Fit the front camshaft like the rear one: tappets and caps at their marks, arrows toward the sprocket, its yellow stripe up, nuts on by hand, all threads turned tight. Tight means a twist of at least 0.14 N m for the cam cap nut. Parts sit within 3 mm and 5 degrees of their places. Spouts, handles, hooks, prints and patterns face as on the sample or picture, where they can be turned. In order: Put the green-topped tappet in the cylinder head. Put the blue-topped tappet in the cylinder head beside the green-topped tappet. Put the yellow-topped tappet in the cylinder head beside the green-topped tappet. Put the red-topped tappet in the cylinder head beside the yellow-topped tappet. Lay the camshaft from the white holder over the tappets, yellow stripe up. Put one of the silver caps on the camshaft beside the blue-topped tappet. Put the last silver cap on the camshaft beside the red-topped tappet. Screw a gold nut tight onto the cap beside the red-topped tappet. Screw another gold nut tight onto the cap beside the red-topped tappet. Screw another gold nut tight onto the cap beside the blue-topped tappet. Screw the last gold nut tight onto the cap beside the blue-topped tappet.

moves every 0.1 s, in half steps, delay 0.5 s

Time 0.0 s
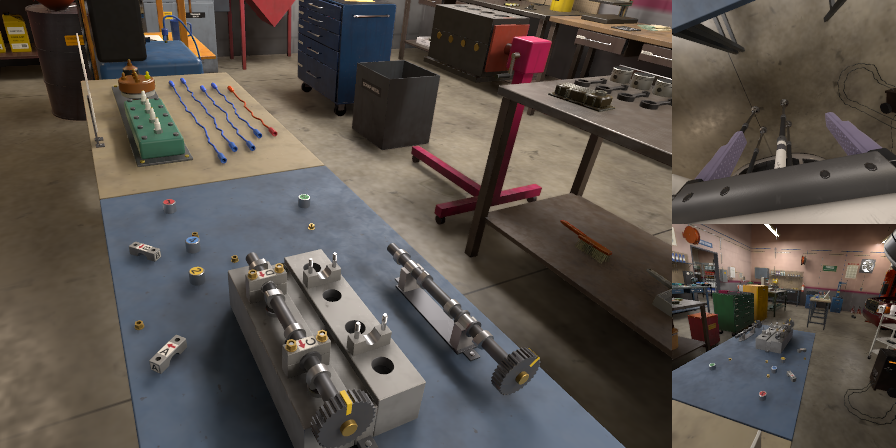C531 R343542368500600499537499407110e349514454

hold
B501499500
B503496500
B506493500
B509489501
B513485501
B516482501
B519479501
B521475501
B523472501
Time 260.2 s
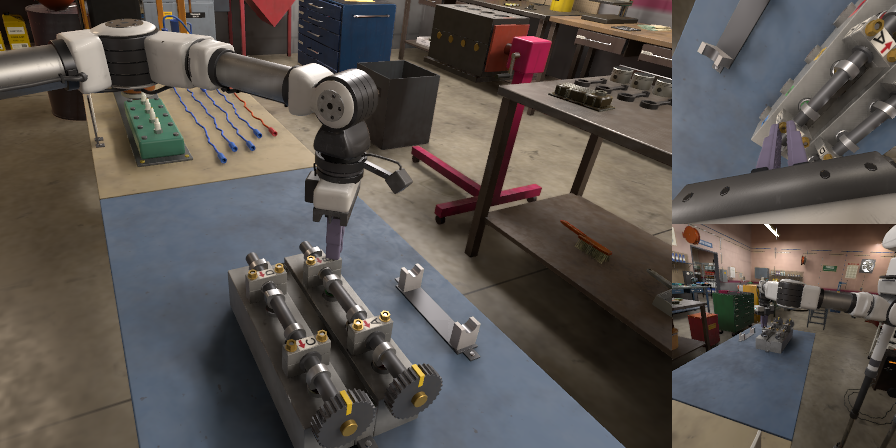C531 R504603400500600499479500402010e423544442

R500500500501406501500e503504497
R501500499501394499500
R500500500501390499500
R500500500500390500500
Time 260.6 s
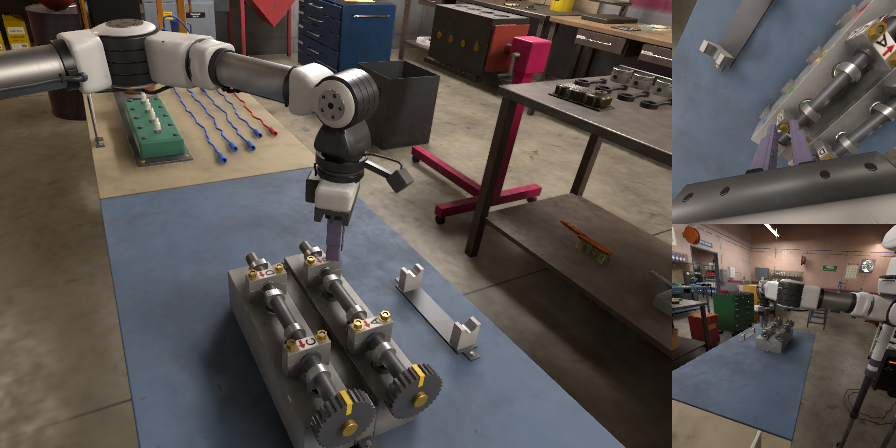C531 R504603400500600499491499400018e423544442

R500500500500388500500
R500500500501388499500
R500498500501388499500
R500500500500388500500
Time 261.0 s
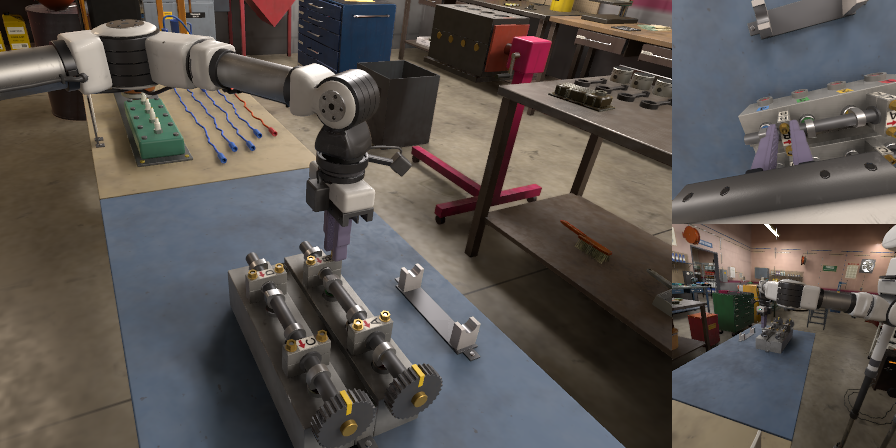C531 R504603400500600500562500421018e423544442

R500500500499390499500
R500500500501390499500
R500500500500388500500
R500500500500388500500
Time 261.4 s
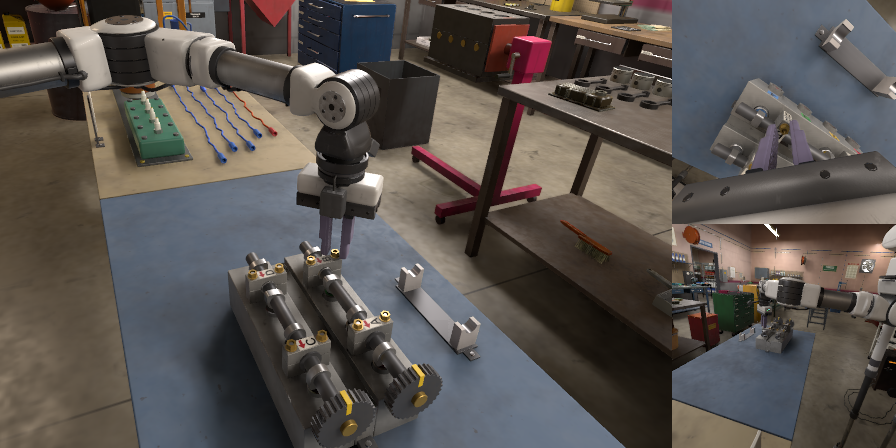C531 R504603400500600501600500493018e423542442

R499500501500388500500
R500500500501388499500
R500500500501390499500
R500500500500390500500e500498500
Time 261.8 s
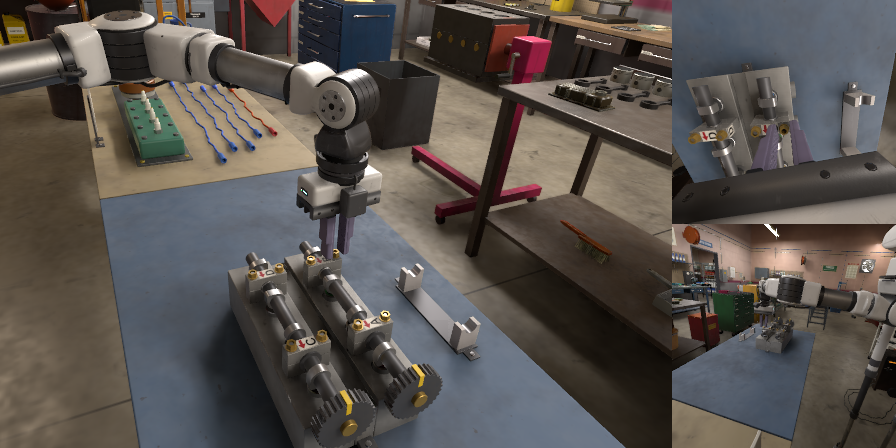C531 R504603400500600500572500569018e423541441

R500500500500388500500
R500500500500388500500
R500500500501388499500
R500500500501388499500
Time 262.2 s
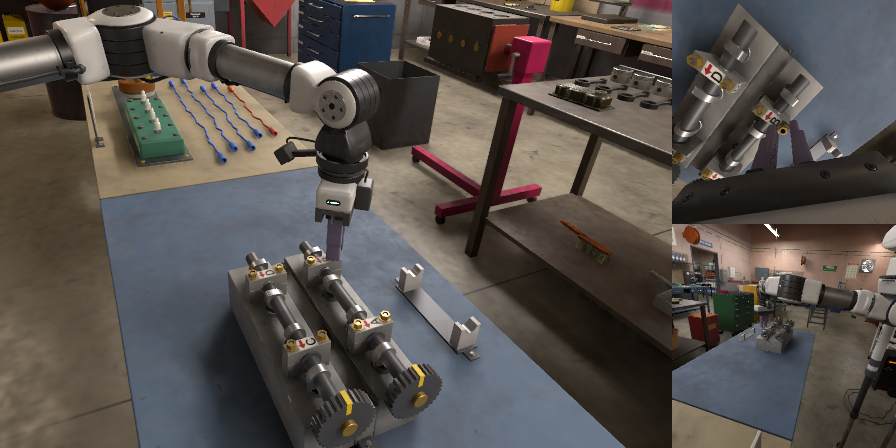C531 R504603400500600500497500600018e423539441

R500500500500390500500
R500500500500392500500
R500500500500400500500
R500500500500414500500
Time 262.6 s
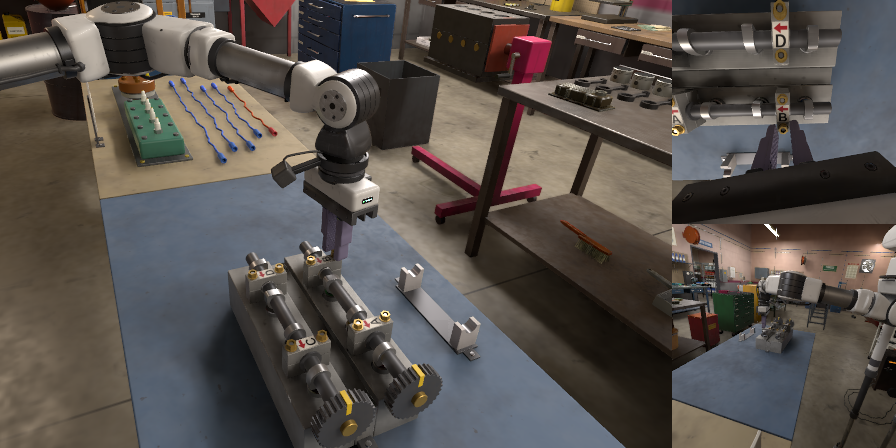C531 R504603400500600500424500565018e423538441

R500500500500448500500
hold
hold
hold
